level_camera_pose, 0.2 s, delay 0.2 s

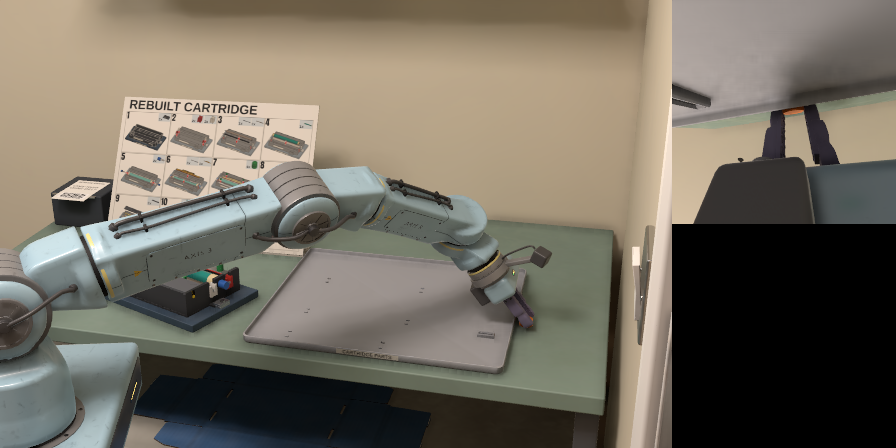R 296 729 1386, 59 80 -15, 25 -1 97, 20. Base. Camera 1529, -1 37 93, 100 2 0
R574682597559580485525499597020 B500500500

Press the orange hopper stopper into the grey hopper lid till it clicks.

R574678597559580485525499597000
